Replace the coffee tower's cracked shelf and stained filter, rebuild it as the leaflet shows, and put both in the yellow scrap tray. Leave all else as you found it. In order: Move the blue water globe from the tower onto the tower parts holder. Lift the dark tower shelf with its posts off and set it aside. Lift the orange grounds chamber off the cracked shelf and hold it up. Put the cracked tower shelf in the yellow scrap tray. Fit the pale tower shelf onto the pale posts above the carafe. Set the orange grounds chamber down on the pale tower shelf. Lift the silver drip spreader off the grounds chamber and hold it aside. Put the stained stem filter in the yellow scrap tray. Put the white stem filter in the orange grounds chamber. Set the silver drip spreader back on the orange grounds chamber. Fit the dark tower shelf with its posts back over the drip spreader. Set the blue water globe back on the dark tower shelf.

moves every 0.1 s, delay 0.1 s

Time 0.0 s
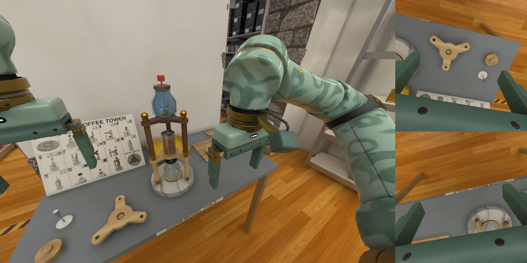C529 R522561306500600500412500452110e589529322 L436547292500600501412500453110e395505234 E472528

hold
L500500499 E510503
E534512
R500499499 E567524
E600535
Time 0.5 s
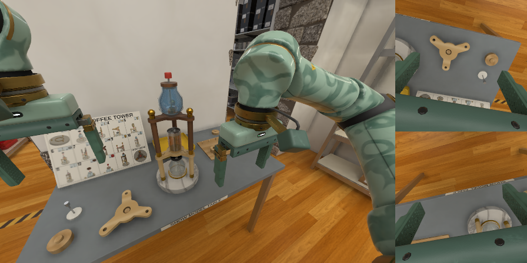C530 R527561304500600500409500459110e595529315 L441546297500600501409500459110e396505242 E476530

E623543
E632546
E624544
E600535
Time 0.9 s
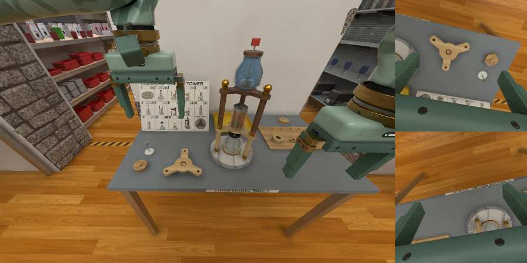C541 R561557282500600500400500508110e626525258 L482543318500600501400500509110e416501292 E505540

E564523
R500500499
hold
hold
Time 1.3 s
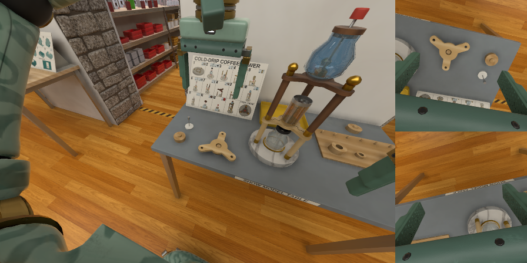C546 R573555264500600500407500536110e629523223 L508541321500600501407500536110e437499314 E522546

hold
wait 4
R497501499499500502500
R494502498498501504500
R491504497497502506500e502504501
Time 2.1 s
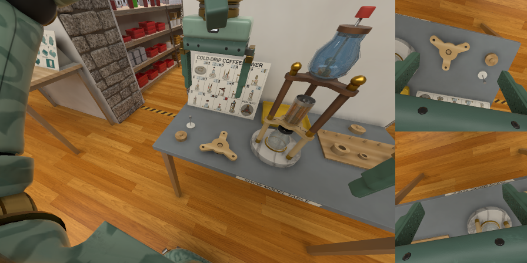C547 R573555263499600499407499537110e629523222 L508540321500600501407500537110e437499315 E522546

R488504495496503508500e501505500
R484505493495504511500e502509499 L500499499
R480505493494505513500e503511499
R476503491491506516500e502511500
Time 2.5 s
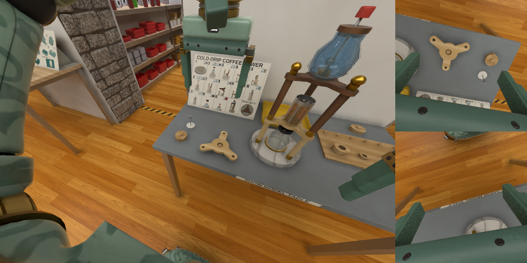C547 R569556261489599494409492540110e630526223 L508540320500600501407500537110e437499315 E522546

R473501489489508518500e503513498
R470498489487511520500e503514497
R467493488484513522500e503516497
R465487489481515524500e503516496
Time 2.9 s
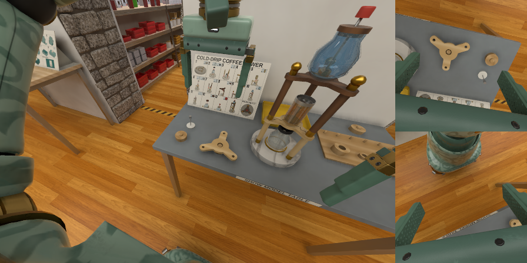C547 R557558257461590482419476554110e630531222 L509540320500600501407500537110e437499315 E522546

R465480491477517526500
R466473494473519528500
R469466499468520528500
R474460505463521528500
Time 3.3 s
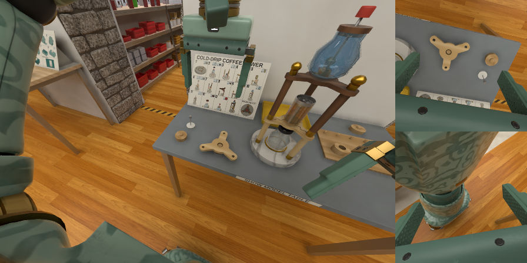C547 R544551253431566471442473577110e631538221 L509540320500600501407500537110e437498315 E522546

R481456514459522528500
R490454524454522529500
R500456534450521529500
R510462544446520529500e500520487
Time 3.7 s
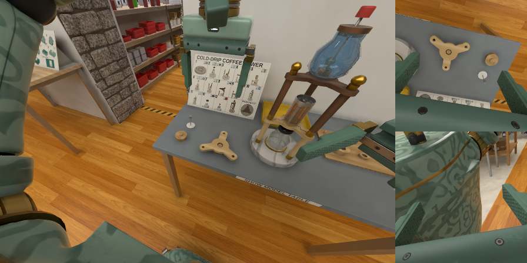C547 R533531259403509477478515597110e632546218 L509540320500600501407500537110e437499315 E522546

R519471552442518529500e499520487
R528484558440515530500e499519486
R534500561439513530500e499517486
R538517560438511531500e498516485
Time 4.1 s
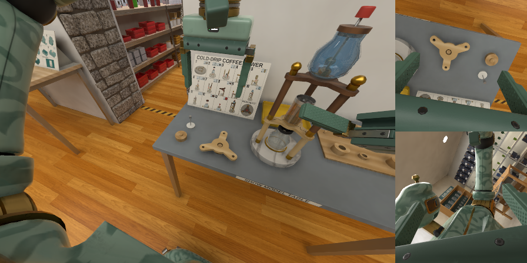C547 R541519280408464516480578560110e632554213 L509540320500600501407500537110e437499315 E522546

R539533556438510532500e498514484
R537547548439508531500e498513484
R534560538440507531500e497513485
R530568527442506531500
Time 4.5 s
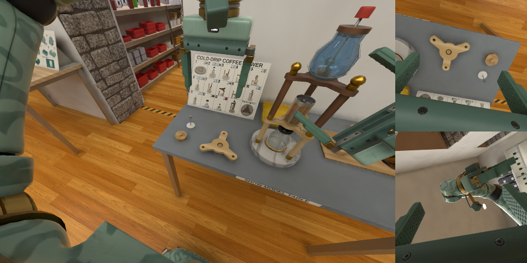C546 R556532304431465563444581484110e631559207 L509540320500600501407500537110e437499315 E522546

R523572515445506531500
R516573504447505529500
R510571493450504528500e498505488
R505565485454505526500e497507488
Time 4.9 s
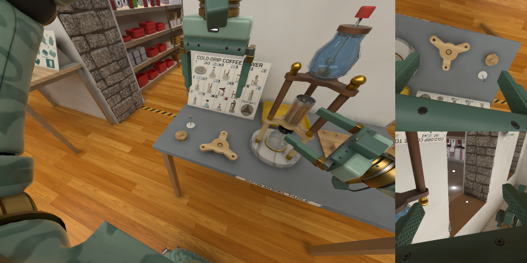C547 R566563311445501584418516446110e630562201 L509540320500600501407500537110e437499315 E522546

R499560478457504524500e497506489
R496550474461503521500e497503492
R493543472465502518500e498502492
R492535472469502516500e499501493
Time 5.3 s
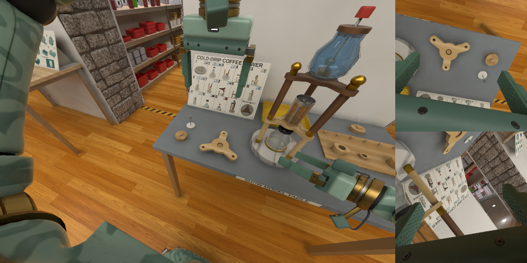C547 R566588302444534575421453461110e629565196 L509540320500600501407500537110e437499315 E522546

R492528474473502514500e499501494
R492522476477501512500e499501495
R493515480482500509500e499501497
R494510484486500507500e500500498
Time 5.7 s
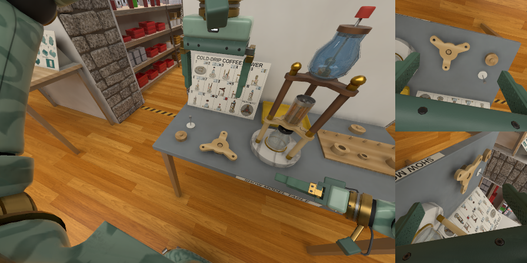C547 R563602291436549560433426489110e629565193 L509540320500600501407500537110e437499315 E522546

R496507489490500505500e500501498
R498503494495500502500
R499501498
hold
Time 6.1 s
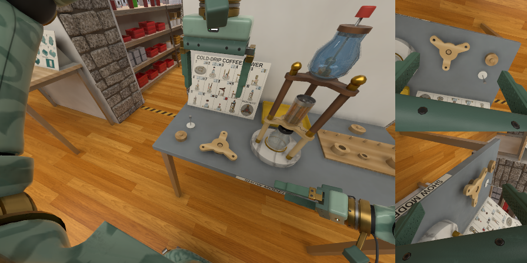C547 R561605286433552552439421501110e629565192 L509540320500600501407500537110e437499315 E522546

hold
R496494505501500498500 L494499500502502499500
R492488511503499496500 L486499499504504497500
R484479518504498492500 L474498499506506495500
